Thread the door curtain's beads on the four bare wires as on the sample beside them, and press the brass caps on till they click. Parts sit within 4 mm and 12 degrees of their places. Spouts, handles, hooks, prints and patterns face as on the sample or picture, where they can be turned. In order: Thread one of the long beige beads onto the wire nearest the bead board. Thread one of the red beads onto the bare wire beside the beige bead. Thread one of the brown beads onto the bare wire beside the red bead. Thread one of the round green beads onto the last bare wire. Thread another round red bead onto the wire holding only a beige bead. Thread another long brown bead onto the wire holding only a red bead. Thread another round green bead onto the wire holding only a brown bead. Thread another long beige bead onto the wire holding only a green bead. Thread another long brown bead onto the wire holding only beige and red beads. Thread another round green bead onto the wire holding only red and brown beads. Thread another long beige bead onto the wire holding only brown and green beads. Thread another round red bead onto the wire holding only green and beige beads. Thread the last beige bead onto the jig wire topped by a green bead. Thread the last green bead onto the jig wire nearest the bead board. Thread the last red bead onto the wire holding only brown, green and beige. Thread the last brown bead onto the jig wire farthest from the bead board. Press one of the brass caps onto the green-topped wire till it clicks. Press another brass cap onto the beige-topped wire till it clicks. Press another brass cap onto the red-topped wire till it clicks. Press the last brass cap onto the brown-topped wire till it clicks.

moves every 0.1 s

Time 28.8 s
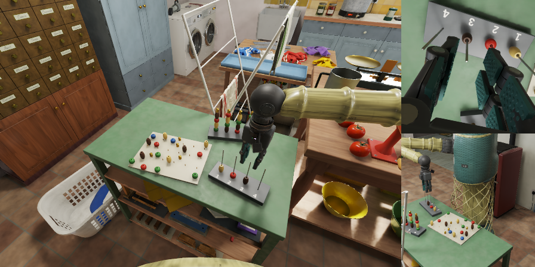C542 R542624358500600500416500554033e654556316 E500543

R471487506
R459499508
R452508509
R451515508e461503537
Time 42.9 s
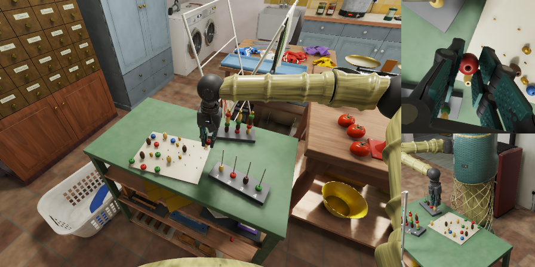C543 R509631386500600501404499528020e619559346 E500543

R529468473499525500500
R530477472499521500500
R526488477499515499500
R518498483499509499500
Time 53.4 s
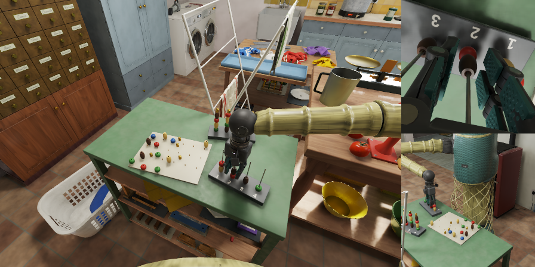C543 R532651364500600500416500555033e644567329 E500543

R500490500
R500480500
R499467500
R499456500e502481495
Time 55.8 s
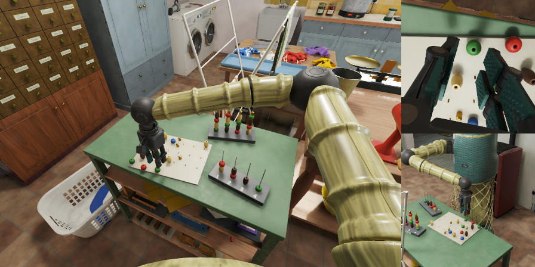C543 R455648375501600499416501555033e572564363 E500543

R496511501
R499502500501500501500
R500501499
hold
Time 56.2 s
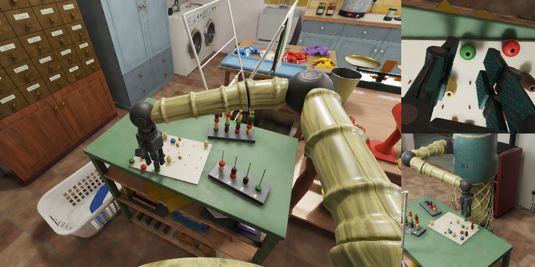C543 R454651375500600500416500555033e571566364 E500543

R500502500
R500511500
R500521500
R500523500
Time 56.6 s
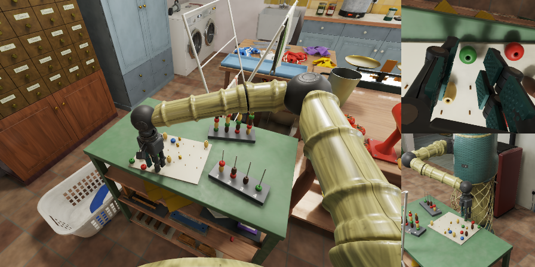C543 R454655375500600500416500555033e570569364 E500543

R500519500
R500512500
R500505500
R500501500
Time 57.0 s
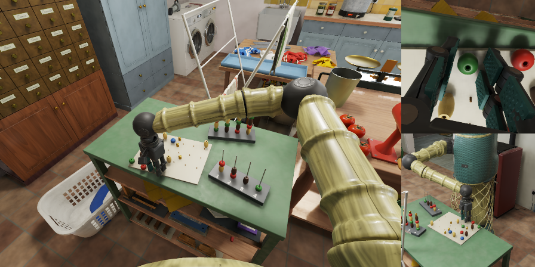C543 R454661375500600500416500555033e569571364 E500543

R500500500500500500484
hold
hold
hold
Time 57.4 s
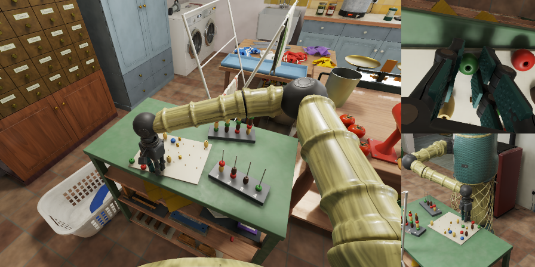C543 R454661375500600500416500555020e569571364 E500543

hold
hold
R501491499
R505480499
R517471497
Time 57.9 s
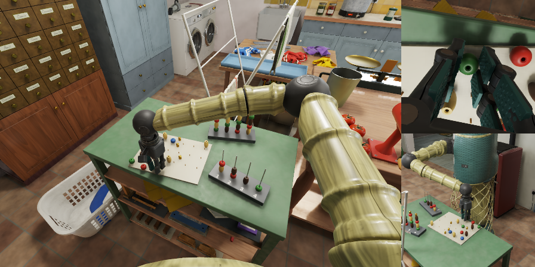C543 R455657375500600500416500555020e571569364 E500543

R531468494e534481493
R541467493e544482490
R545469492e545483488
R547471492e547482485
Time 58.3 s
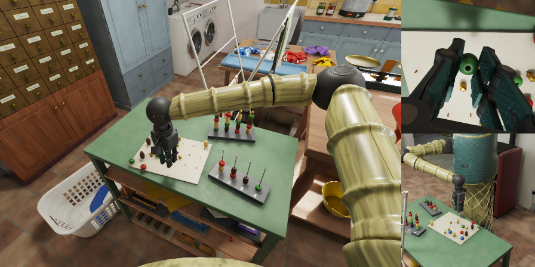C543 R471643372499600501416499555020e588561360 E500543

R548474491e548483482
R549475491e547487480
R550476492
R551478491
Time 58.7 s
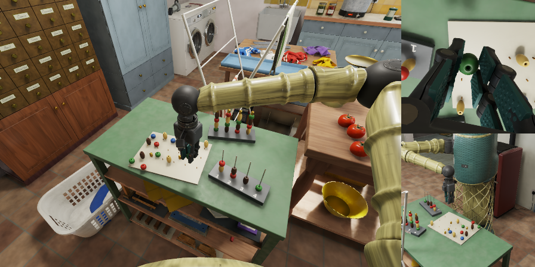C543 R492632368499600501416499555020e609554351 E500543

R551480491
R552481491e547495470
R553483491
R553486491
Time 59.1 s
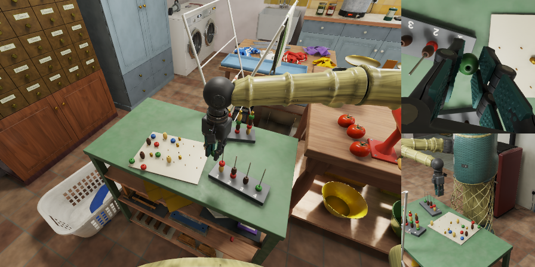C543 R515624365499600501416499555020e631551337 E500543

R553490491
R553495491e543506461
R551500491e540509461
R540505493e530510469
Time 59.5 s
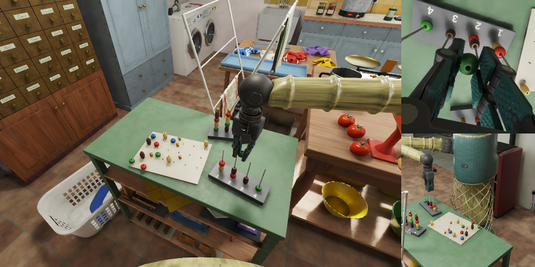C543 R537621361499600500416499555020e650553320 E500543

R526507496
R512506498
hold
hold
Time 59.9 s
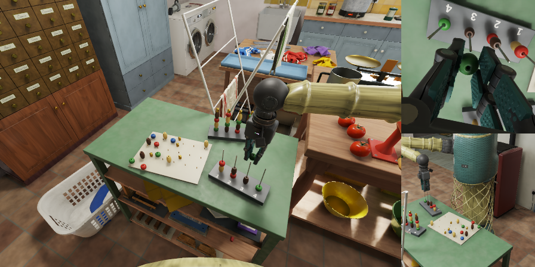C543 R544623359500600500416500555020e655555314 E500543

hold
R497501496
R495502493
R496503495
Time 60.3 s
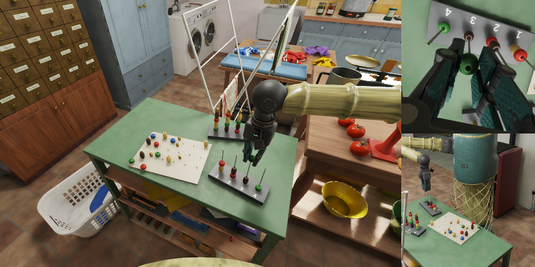C543 R543624358500600500416500555020e655555315 E500543

R498505498
R499508499
R499511500
R499516500
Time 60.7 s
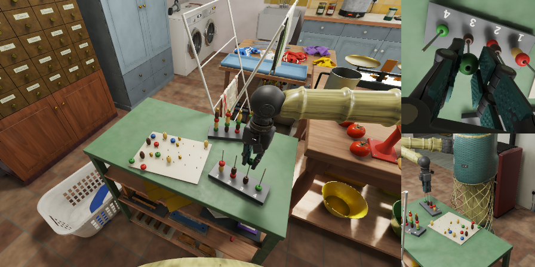C543 R543628358500600500416500555020e655556315 E500543

R500523500
R500530499
R500533500e498518505
R499531500
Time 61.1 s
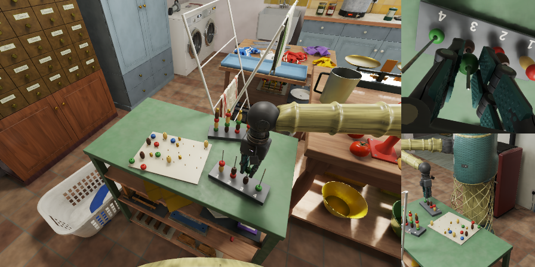C543 R543641358500600500416500555020e654562317 E500543

R500527500
R500517500
R500508500501500500513
hold
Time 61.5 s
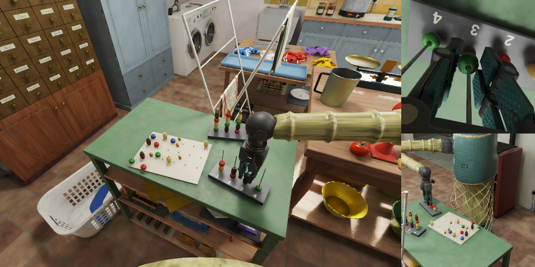C543 R543648358500600500416500555033e654565318 E500543

R499500500500500500500
hold
hold
R500500499
hold
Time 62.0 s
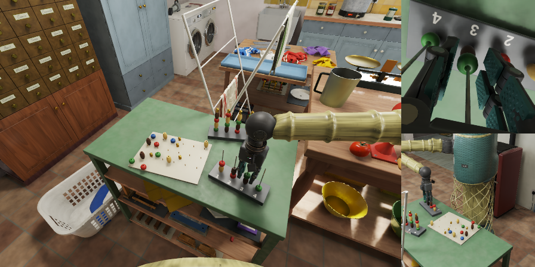C543 R543648358500600500416500555033e654565318 E500543

hold
hold
R499490500
R500478500500500500497
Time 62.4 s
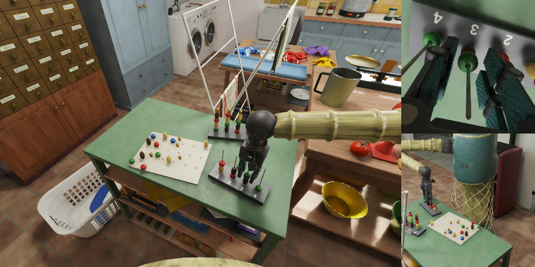C543 R543645357500600500416500555033e654565318 E500543

R500463500e501484495
R499453500e502481494
R498453501e499480496
R496459504e498483499
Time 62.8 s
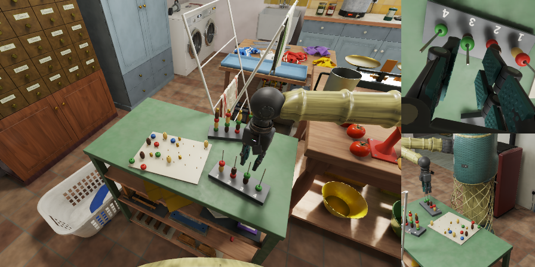C542 R543626358500600501416499555030e655557316 E500543

R488472516
R479484530
R472497540
R468504544
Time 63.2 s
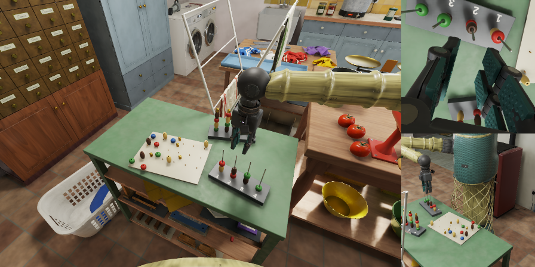C543 R533621371500600500416500555030e646552324 E500543

R468511544e463504535
R469515543e463509533
R470520542e464510530
R470524541e464511528
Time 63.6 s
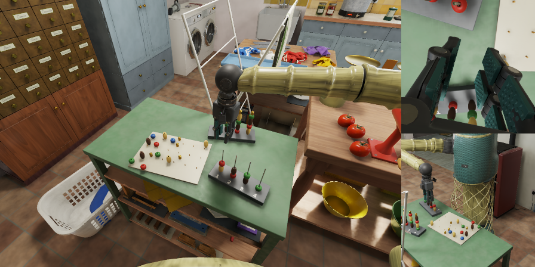C543 R520628390500600499416501555030e630554339 E500543

R472528539e465515526
R474532537e465517524
R477536533e468521521
R480538528
